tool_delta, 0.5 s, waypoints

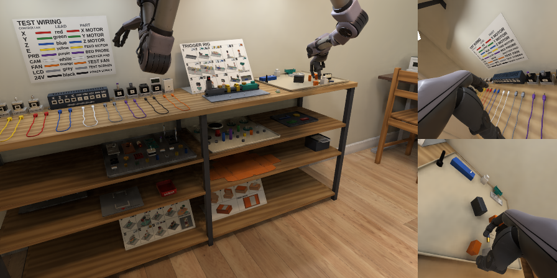R 605 328 1607, 21 98 0, -6 1 100, 26, tips 15 18 124, 23 74 126, 5 43 74, -11 40 66, -27 38 59. L -338 96 1269, -26 97 2, 93 25 -27, 96, tips 15 12 123, 26 -105 124, 5 -106 125, -16 -106 122, -40 -102 103. Base. Camera 1236, -2 39 92, 100 5 0

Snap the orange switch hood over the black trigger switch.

R506501528500500499501t500500500i500500500m500500500r500500500l500500499 L500500500 B500500500
